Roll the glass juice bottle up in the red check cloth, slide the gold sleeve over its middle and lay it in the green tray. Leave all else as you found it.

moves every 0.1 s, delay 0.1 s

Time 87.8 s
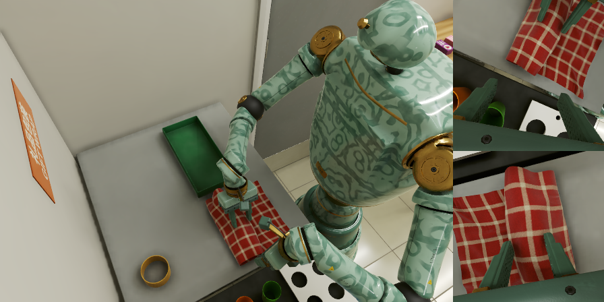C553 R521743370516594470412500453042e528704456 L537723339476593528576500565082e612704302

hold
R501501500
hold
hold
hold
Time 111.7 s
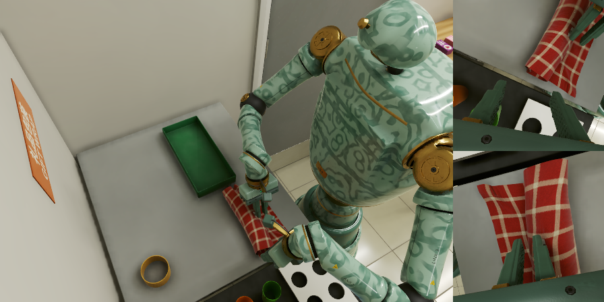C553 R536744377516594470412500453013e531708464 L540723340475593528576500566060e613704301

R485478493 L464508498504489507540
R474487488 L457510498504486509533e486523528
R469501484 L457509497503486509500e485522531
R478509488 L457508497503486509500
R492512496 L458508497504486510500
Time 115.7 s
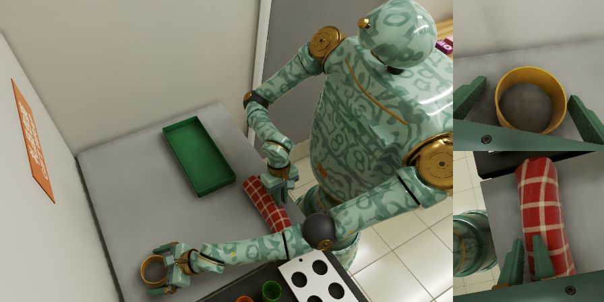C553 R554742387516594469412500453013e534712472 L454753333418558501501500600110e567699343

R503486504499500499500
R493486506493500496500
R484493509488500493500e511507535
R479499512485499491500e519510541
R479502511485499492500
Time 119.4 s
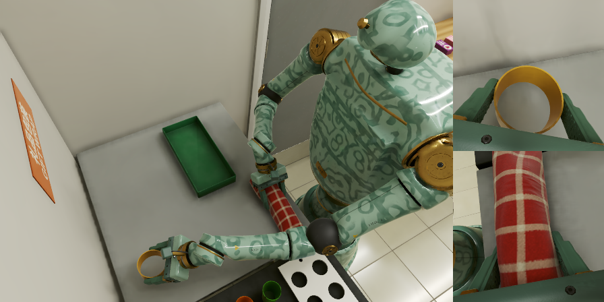C553 R550754392526581448411499454060e549720491 L454740333418558501501500600080e570703341

R483460495495507514500e492495498 L511487501519495496500
R471462496495506513500e488493498 L514486501524494495500
R459468496495505511500e483490497 L514485501525494494500
R453473497496504509500e481488498 L512485501524494494500
R451475498497504508500 L512484501525494495500
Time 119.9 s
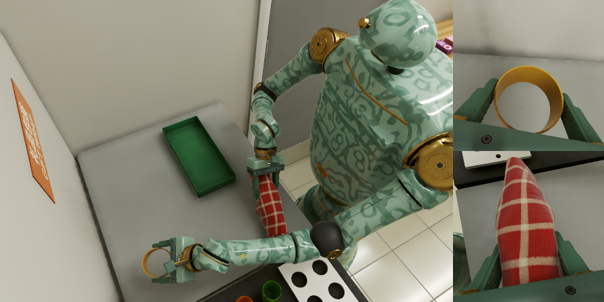C553 R537736390503580441409477464060e543717490 L459734333422561514490467594080e573705340

R453476498497504507500 L513483501524495495500
R453475498496503507500 L514483501524495495500
R452475498496503508500 L513483501525494494500
R453476498497504508500e487490493 L512484501524494494500
R452475498497504508500e488490491 L513483501524494495500
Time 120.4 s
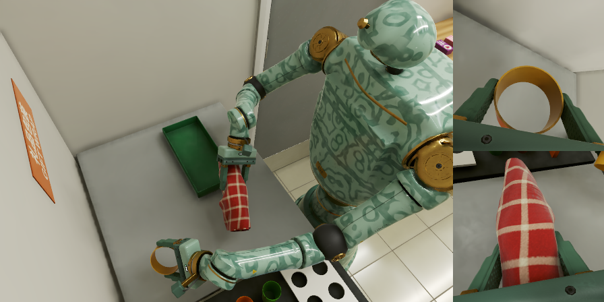C553 R510723388488576437412463472060e533709488 L466725334425558533475430567080e574706339

R453475498497504508500 L513483501524494495500
R453475498497504508500 L512482501524494495500
R452475499497504508500 L513482500525494495500e502503503
R453475499496504508500 L513482500525495494500e502504503
R457476498496503507500 L512483501524495494500e503505502
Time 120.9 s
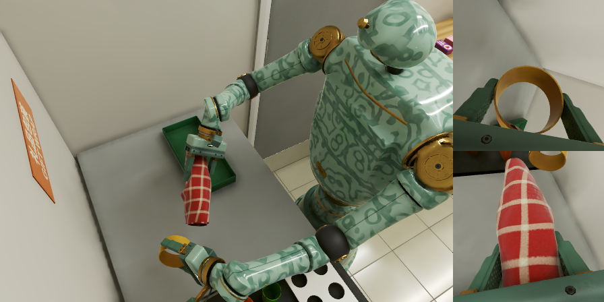C553 R483710387473571435416449480060e526702482 L473716334425545549461411524080e576708339

R473485499498502505500 L511484506522495495500e505507505
R492493500 L509486510520495496500
L506492508512497498500
R502498501
hold
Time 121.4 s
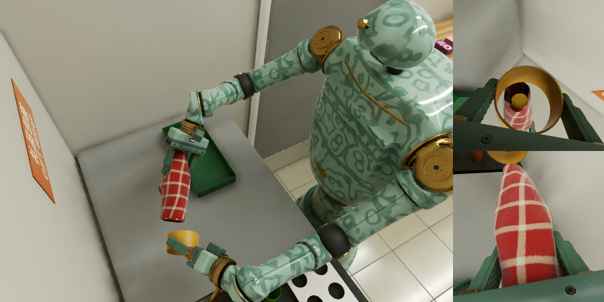C553 R470704386466567434420443484060e522699479 L478708337424532556453413486080e578711342

hold
hold
hold
hold
hold
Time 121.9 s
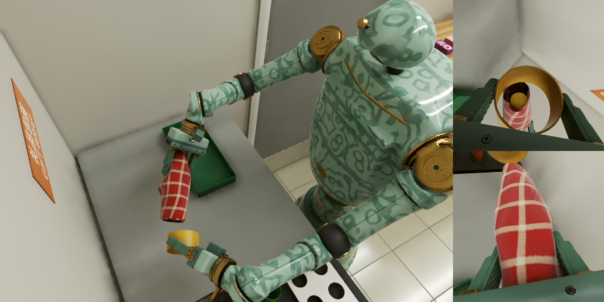C553 R470705386466567434420443484060e522699479 L478709337424532556454412486080e578711342

R501492497 L495500502504503501500
R501486494 L488500503508506502500
R501485492 L485500503509507503500
R500486492 L486501503508507503500
R501485492 L487501503508507502500
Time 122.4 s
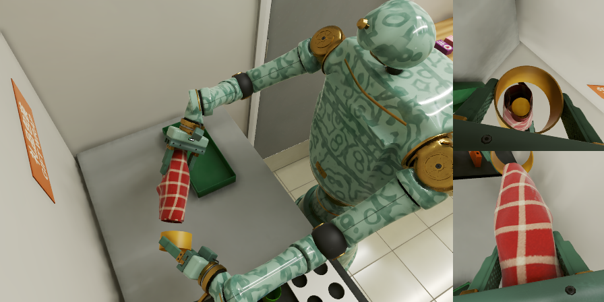C553 R470700384466567434420443484060e521697477 L472709338428522566455413481080e574706340

R501485493 L488500503508506502500
R501491496 L493500502505503501500
hold
R502497501499500500500 L501499500500500500500
hold
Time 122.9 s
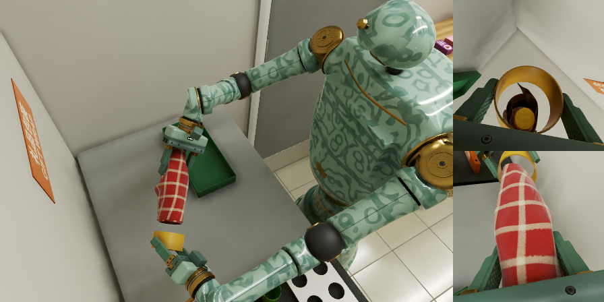C553 R470696381466567434420443484060e519694473 L468710339433514573455414476080e567696335

hold
hold
hold
R502498495 L503495507
R503498490 L504491514
R504498489 L504489515
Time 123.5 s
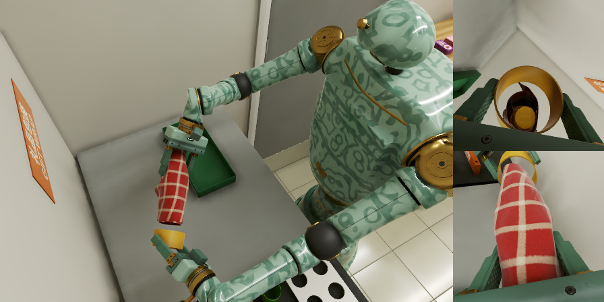C553 R470696379466567434420443484060e519694473 L468708341433514573455414476080e567697336

R503498490 L504489514
R503497490 L505489514
R504497489 L504489515
R504498488 L505488515
R504498487 L505488517
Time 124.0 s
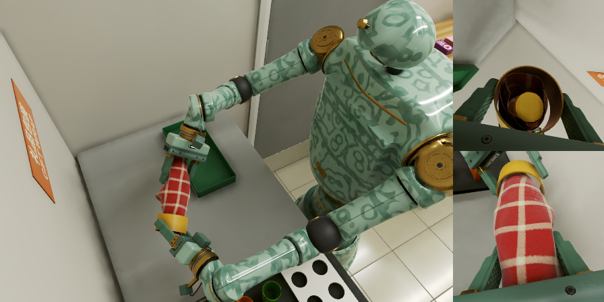C553 R472696373466567434420443484060e518693467 L470703349433514573455414476080e570703342

R504498487 L505489517
R504497488 L505490516
R503497489 L505490515
R503497489 L504491514
R502498494 L503494508
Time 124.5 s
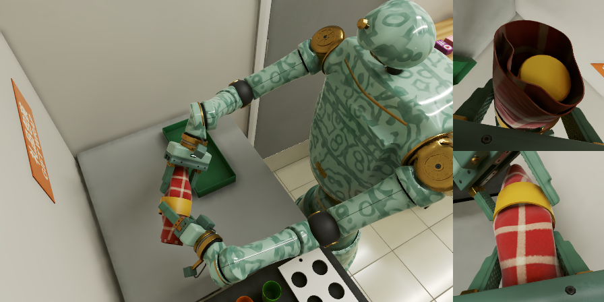C553 R473696366466567434420443484060e519692461 L472697357433514573455414476080e572706348

R502498498
hold
L500499502
hold
L500499502500501500526
hold
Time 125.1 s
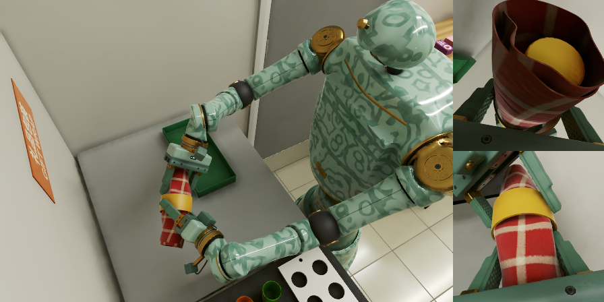C553 R473696365465567434420443484060e519692460 L473696358433514573455414475080e572707349

hold
R501498501
L503499498
L510498489e504503498
L517496479
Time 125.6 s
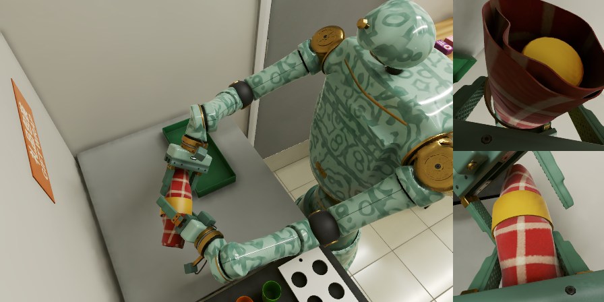C553 R473696365466567434420443484060e519692460 L473696358433514573455414476106e572707349

L520496475
L520498474499500500500
L520501473495499501500
L519504475492499501500
L513503485
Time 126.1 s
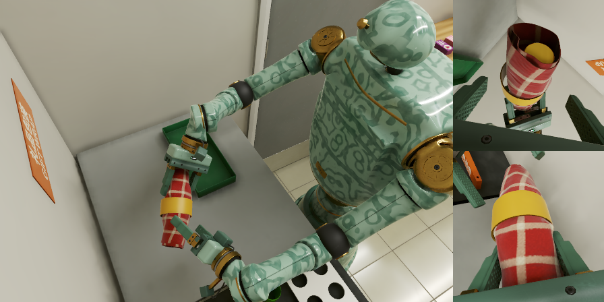C553 R473696365466567434420443484060e519692460 L484696343432517571456413480106e577710342

L505501495
hold
L500499501
hold
hold
L501498501
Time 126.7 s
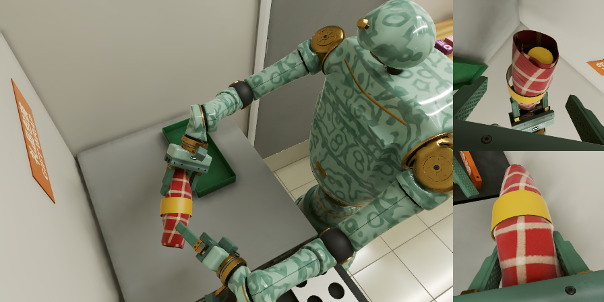C553 R473696365466567434420443484060e519692460 L486697341432519571456412482106e579711339

hold
hold
L502499500
hold
hold
R501502510499499499500
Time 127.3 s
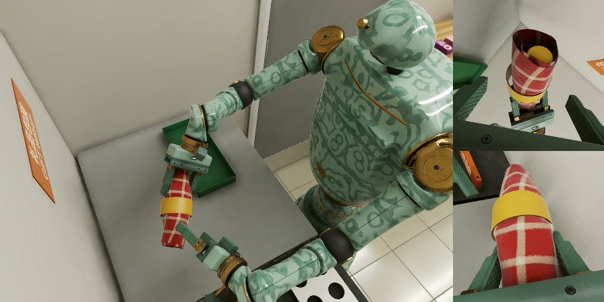C553 R473696365466567434420443484060e519692460 L486696341432519571456412482106e580711339

R502508522500498497500e503508517
R502514536501495493500e503509527
R504519545502492490500
R504521550502491489500
R503520550502491489500
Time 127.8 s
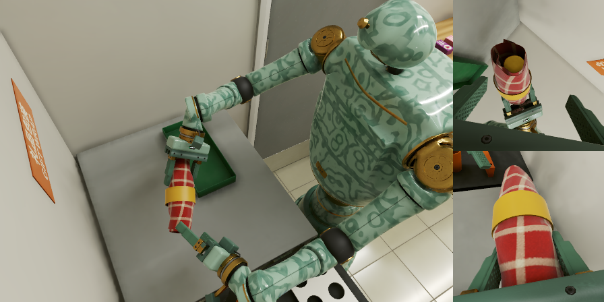C553 R474703379477571433416451477060e520695472 L486696341432519571456412482106e580711339

R504520550502491488500
R504521551502491488500
R503520550502491488500
R504521550502491488500
R504520551502491489500
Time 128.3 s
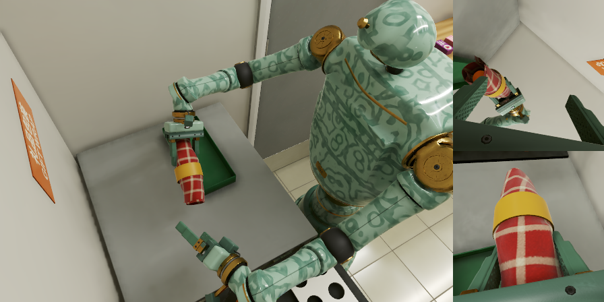C553 R476715406505575435413471461060e522695491 L486696341432519571456412482106e580711339

R504520551502492489500
R504523549502492489500
R505525545502493490500
R506527536501495493500e506506507
R508529525e508512504
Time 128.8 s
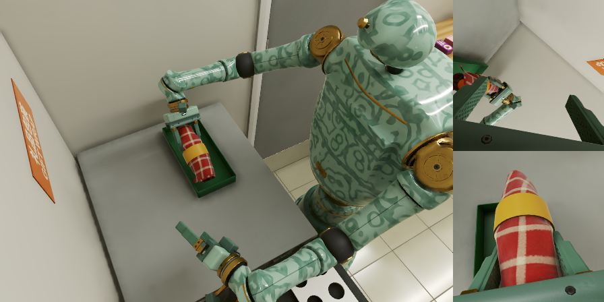C553 R478728433529575440416490447060e525693501 L486696341432519571456412482106e580711339

R507530516501499499500e509511503
R506529510
R504528505
R501525502
R500520500
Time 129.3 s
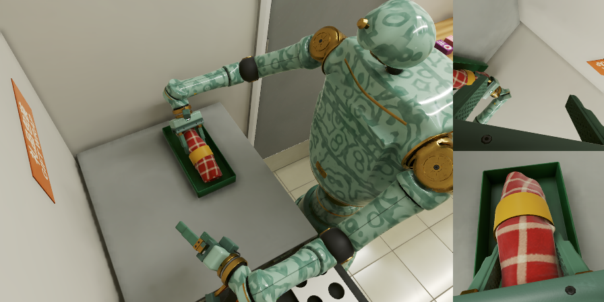C553 R481745442533574442417493445060e530699502 L486696341432519571456412482106e580711338

R501515500
R501509501
hold
R501501500
R501500500500500500500
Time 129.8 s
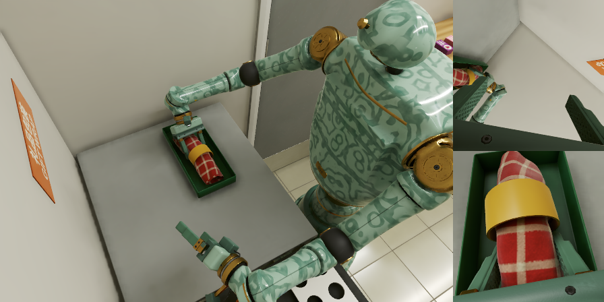C553 R481752442533574441417493445060e530702499 L486696341432519571456412482106e580711339

R501501499500500500519
hold
hold
hold
R500497500
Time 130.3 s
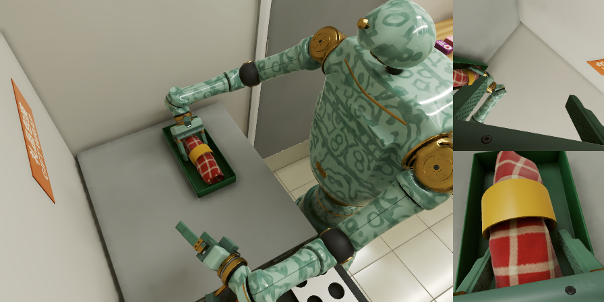C553 R481753442533574441417493445079e530702499 L486696341432519571456412482106e580711339

R500488501
R499478503
R499469502
R500464499501500500500
R501459489503500501500
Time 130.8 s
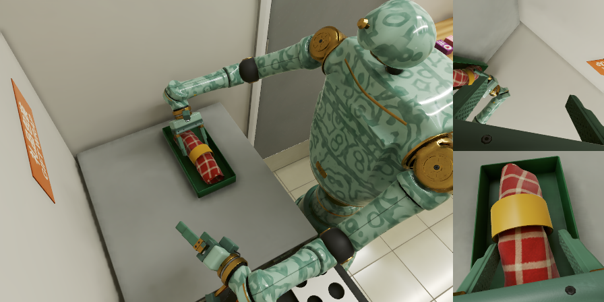C553 R480744442532574441417493445079e529699502 L486696341432519571456412482106e580711338

R502458478504500503500
R502456472505500504500
R503460472505500503500
R502476483
hold
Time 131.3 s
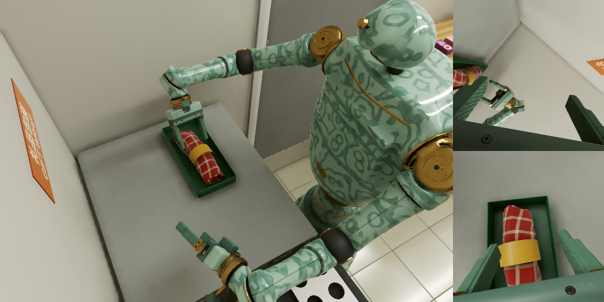C553 R481721431528581448417493445079e523690502 L486696341432519571456412482106e580711339

R500499500500500500500
hold
hold
hold
hold
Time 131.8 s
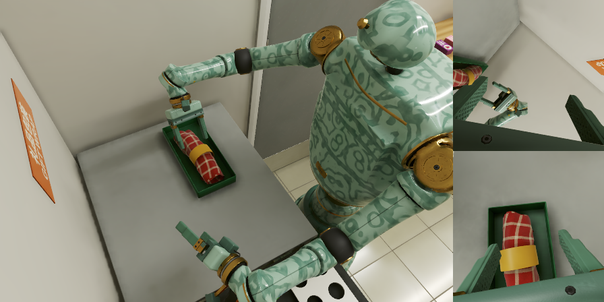C553 R481719429528581448417493444079e522689501 L486696341432519571456412482106e580711339

hold
hold
hold
hold
hold
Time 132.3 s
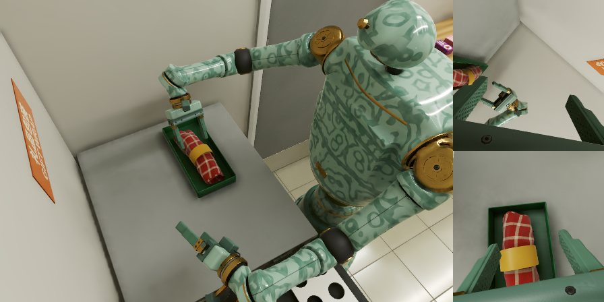C553 R481719429528581448417493444079e522689501 L486696341432519571456412482106e580711338

hold
hold
hold
hold
hold
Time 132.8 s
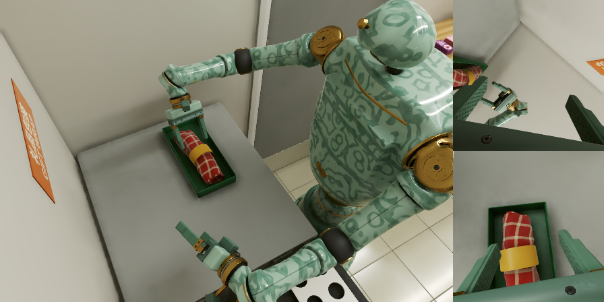C553 R481719429528581448417493444079e522689501 L486696341432519571456412482106e580711338

done
